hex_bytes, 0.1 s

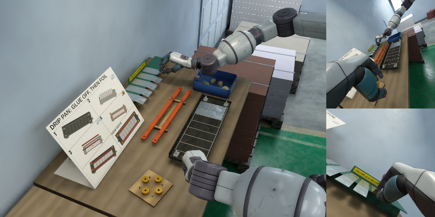R -1 873 1388, -65 71 28, -65 -71 28, 0, tips 22 47 154, 30 66 155, 6 66 155. L 96 799 609, -3 98 17, 19 17 -97, 34, tips 21 -31 153, 30 -85 155, 6 -85 154. Base. Camera 962, 0 64 77, 100 0 0

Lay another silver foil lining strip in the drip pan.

800800800800800800FFF8068317ED7FA7E07EE8007EF7F4800800800800800800B6C800800800800800800800800800800800800
